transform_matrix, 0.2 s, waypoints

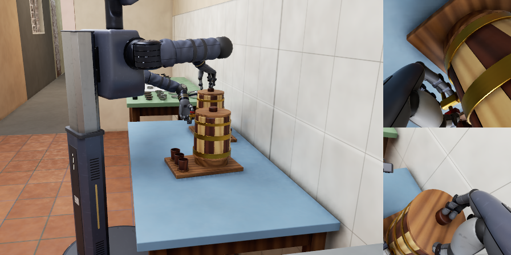R 592 32 271, 5 1 -100, 100 1 5, 51, tips 15 14 125, 24 80 126, 6 80 126, -10 40 66, -22 39 59. L 542 83 107, -39 -92 -4, -2 -4 100, 35, tips 13 -18 124, 21 -60 126, 3 -77 125, -12 -52 120, -28 -62 109. Base. Camera -648 -1336 559, 62 74 -27, 77 -64 2
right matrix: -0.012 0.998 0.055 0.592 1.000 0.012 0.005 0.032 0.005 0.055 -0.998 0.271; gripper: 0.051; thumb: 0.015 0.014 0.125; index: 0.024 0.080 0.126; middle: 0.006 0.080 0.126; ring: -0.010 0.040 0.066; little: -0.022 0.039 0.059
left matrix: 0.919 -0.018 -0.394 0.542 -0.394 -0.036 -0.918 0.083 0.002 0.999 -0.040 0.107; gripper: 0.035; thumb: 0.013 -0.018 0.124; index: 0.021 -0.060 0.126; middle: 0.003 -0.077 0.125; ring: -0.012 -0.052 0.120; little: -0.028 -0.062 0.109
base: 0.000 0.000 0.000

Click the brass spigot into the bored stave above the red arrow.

right matrix: -0.017 1.000 0.005 0.593 1.000 0.017 -0.001 0.031 -0.001 0.005 -1.000 0.252; gripper: 0.053; index: 0.024 0.081 0.127; middle: 0.007 0.083 0.128; little: -0.021 0.040 0.059
left matrix: 0.921 -0.018 -0.388 0.555 -0.389 -0.033 -0.921 0.077 0.004 0.999 -0.037 0.106; gripper: 0.020; thumb: 0.017 -0.040 0.120; index: 0.020 -0.046 0.122; middle: 0.004 -0.068 0.123; ring: -0.012 -0.053 0.120
base: 0.000 0.000 0.001
